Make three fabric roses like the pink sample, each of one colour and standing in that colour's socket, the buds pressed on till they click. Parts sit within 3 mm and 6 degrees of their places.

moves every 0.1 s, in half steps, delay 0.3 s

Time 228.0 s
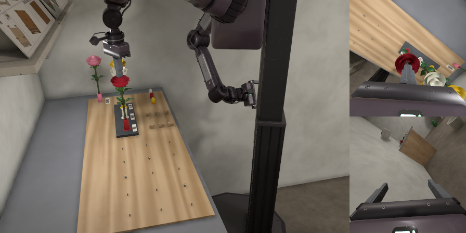C528 R610666621591518537509579440110e525598635 L443602535500600500434500575000e476508473

L527484568500496500500e486486553
L535492587
L538500594499498502500
L538518594500496500500
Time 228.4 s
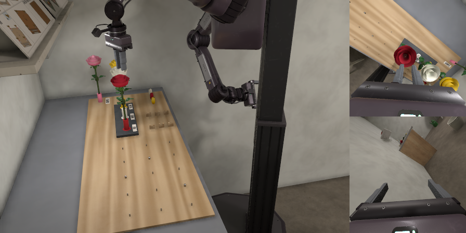C528 R610666620591518537509579440110e525598635 L447598546500600500433500574028e474505479

L536534589500496500500
L533548581500496500500e484526584
L531560574e488532580
L528570566502496501500
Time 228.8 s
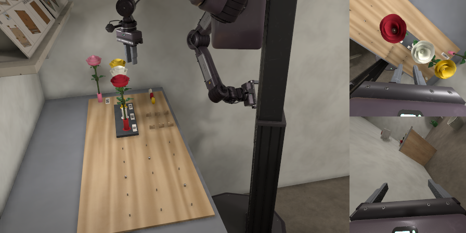C528 R610666621591518537509579439110e525598635 L455603566500600499431500572028e470507496

L525574563502496501500
L525578558
L524582556502498501500
L521582552502496501500
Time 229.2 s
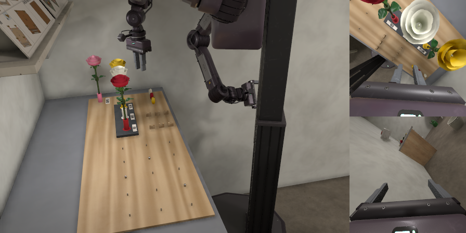C528 R610666621591518537509579439110e525598636 L460619582500600500429500570028e467516513

L521580548500496500500
L521576544e517550562
L518570540502498501500
L513556530
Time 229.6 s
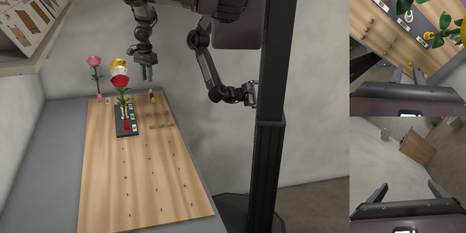C528 R610666621591518537509579439110e525598636 L464635592500600499427501569028e468530528

L510542517502498501500
L504522506
hold
hold
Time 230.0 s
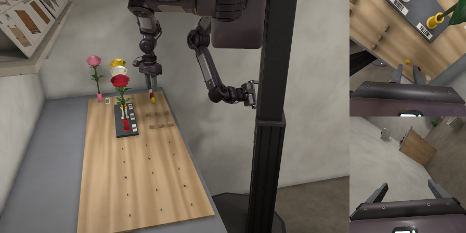C528 R610667621591518537509579439110e525597635 L467648600500600500426500568028e472539537

hold
hold
hold
L502498496
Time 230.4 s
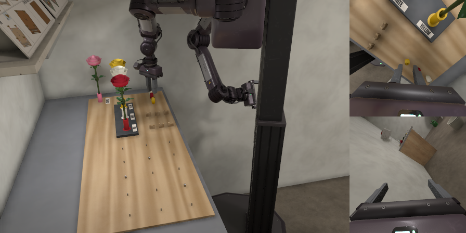C528 R610666621591518537509579439110e525597635 L467649600500600500426500568028e472540537

L501498494
hold
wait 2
L504512500e502518505
L505524498e502536501
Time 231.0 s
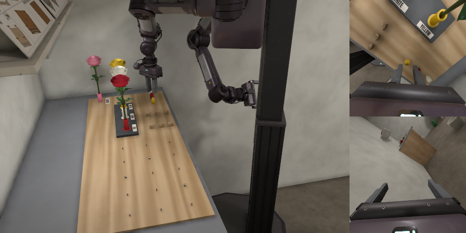C528 R610666621591518537509579439110e525597635 L467649599500600500426500568028e472539537

L505528498
L501526498
L501524498
L503522497
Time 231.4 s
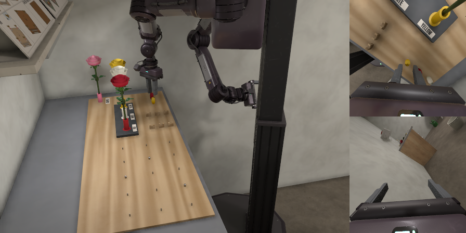C528 R610666621591518537509579439110e525598635 L467654600500600500426500568028e472544537

L502512496e503516503
Le501512498
hold
L501498498499500502486
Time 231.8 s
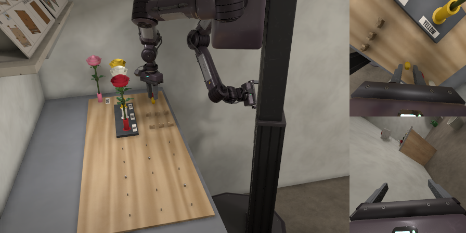C528 R610666621591518537509579439110e525598635 L467658600500600500426500568028e473548537

L503498499
L503498499500500500500
hold
L502498496
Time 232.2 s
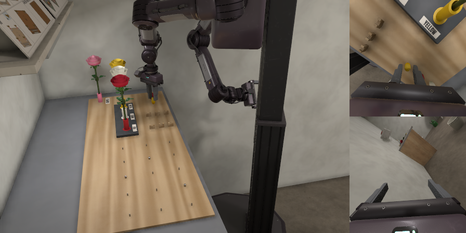C528 R610666621591518537509579439110e525598635 L467658600499600500426500568028e474549538

hold
hold
hold
hold
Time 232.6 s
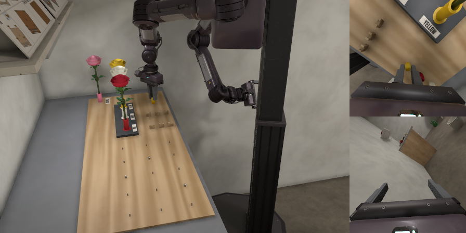C528 R610666621591518537509579439110e525598635 L467658600500600500426500568017e473549537

L502488496
L502478496
L501464498
L503454497
L501432498
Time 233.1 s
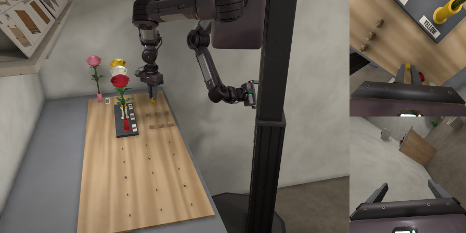C528 R610666621591518537509579439110e525598635 L467657599500600500426500568016e473547537

L499412497
L495398496
L492392492e492436479
L489390491e497430481
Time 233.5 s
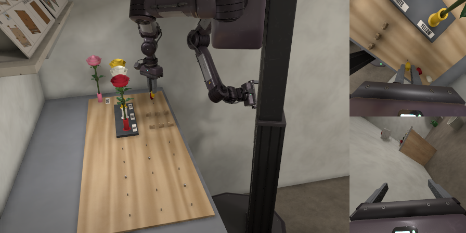C528 R610666621591518537509579439110e525598635 L467642600499600500426500568015e470539533

L482394490e503424482
L473396486e509422484
L460400481e516418483
L447410475e516430483
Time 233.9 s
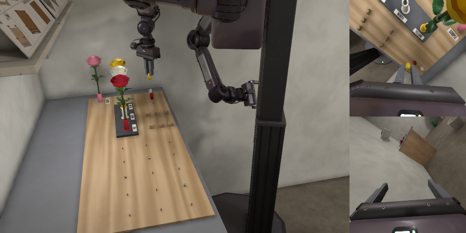C528 R610666621591518537509579439110e525598635 L464621598499600500426500568015e470523529

L434420472e516442483
L421438466e517454490
L414456463e512474497
L421478466
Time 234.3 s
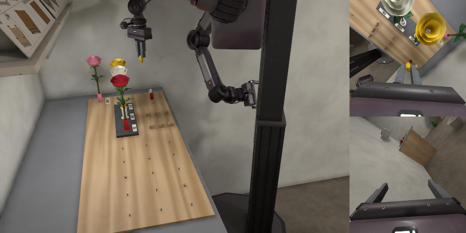C528 R610666621591518537509579439110e525598635 L452598594500600500426500568015e473507524

L436500473
L464518483
L487526490
L500528496
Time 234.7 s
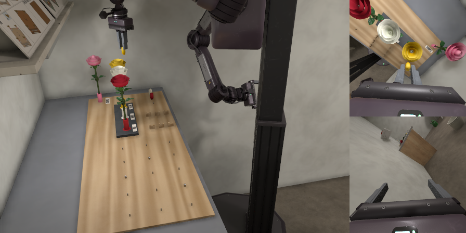C528 R610666621591518537509579439110e525598635 L435593587500600500426500568015e474505524

L503526497
L503516499
hold
hold
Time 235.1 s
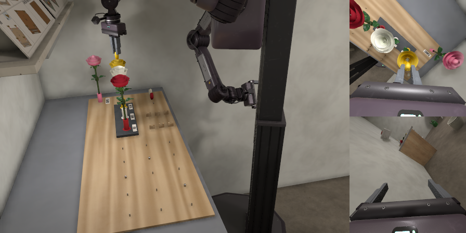C528 R610666621591518537509579439110e525598635 L433599586500600500426500568015e473508524

hold
L502500494
L499502491
L499504491
L501506494
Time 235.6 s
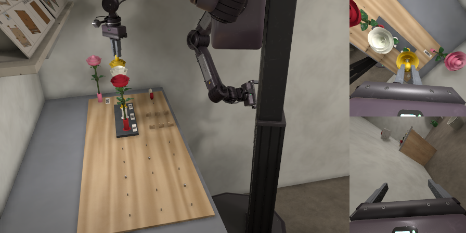C528 R610666621591518537509579439110e525598635 L433600586500600500426500568015e472509524

L502508496
L503508499
L503508499
L503508499
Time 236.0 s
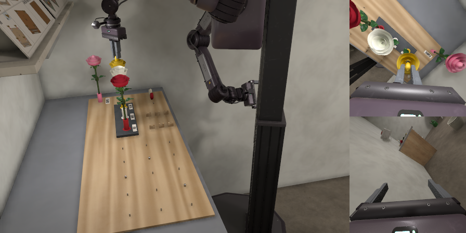C528 R610666621591518537509579439110e525598635 L432602585500600500426500568015e472510524

hold
L502502496
hold
hold
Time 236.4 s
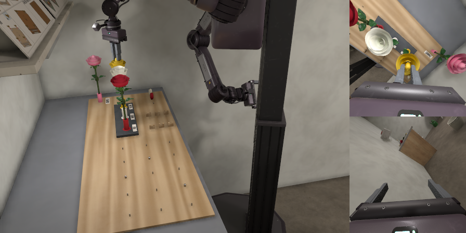C528 R610666621591518537509579439110e525598635 L432603585500600500426500568015e472511524

hold
L503498499500500500508
hold
L503498497
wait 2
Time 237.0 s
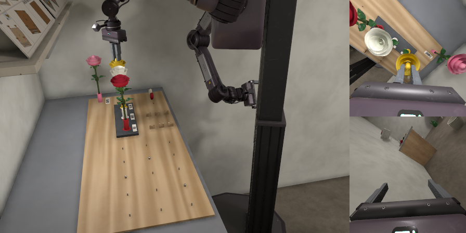C528 R610666621591518537509579439110e525598635 L432604585500600500426500568015e472511524

hold
L502494496
L502484496
L502482496502500501477
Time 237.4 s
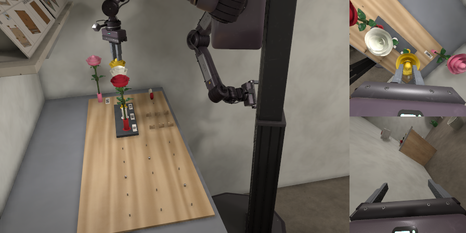C528 R610666621591518537509579439110e525598635 L432603585500600499426500568023e472511524

hold
hold
hold
hold
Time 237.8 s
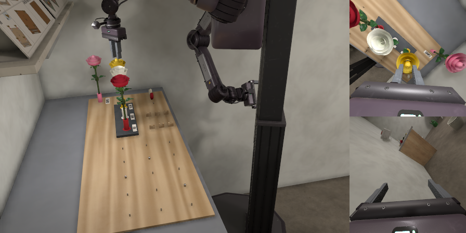C528 R610666621591518537509579439110e525598635 L432601585500600500426500568023e472509523

hold
hold
hold
L502500496
